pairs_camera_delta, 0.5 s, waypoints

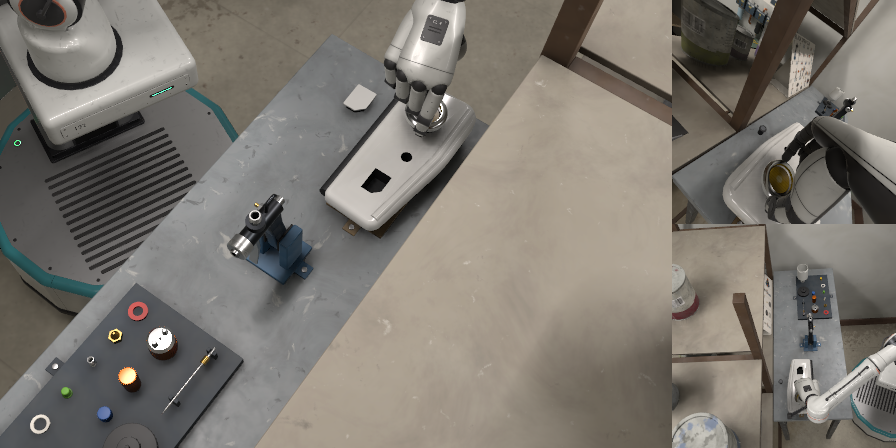R 156 -194 1347, -2 48 88, -37 81 -45, 42, tips 20 23 177, 22 111 178, 9 62 97, -14 58 86, -31 58 78. Camera 1198, 5 -45 -89

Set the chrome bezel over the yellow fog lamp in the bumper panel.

position x=-1 y=+5 z=+10 rotation rx=+0.1 ry=+0.1 rz=-0.1 grip=-15 thumb thumb_x=+1 thumb_y=+4 thumb_z=+0 index index_x=+0 index_y=-3 index_z=+0 middle middle_x=+0 middle_y=+0 middle_z=+0 ring ring_x=+0 ring_y=+0 ring_z=+0 little little_x=+1 little_y=+0 little_z=-1
